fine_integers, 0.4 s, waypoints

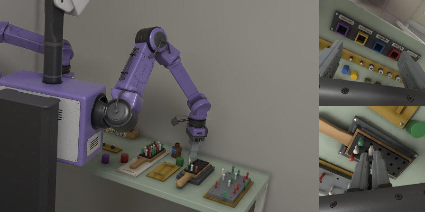R 402 -439 99, 0 -1 -100, 86 51 0, 9. L 338 121 232, 0 0 -100, -13 99 0, 94. Base. Camera -1308 -760 847, 92 26 -31, 30 -95 10
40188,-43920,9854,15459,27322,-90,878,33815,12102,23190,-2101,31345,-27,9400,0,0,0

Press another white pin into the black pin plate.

40207,-43941,7855,15454,27330,-87,0,33812,12061,23194,-2102,31346,-21,9400,-1,0,4
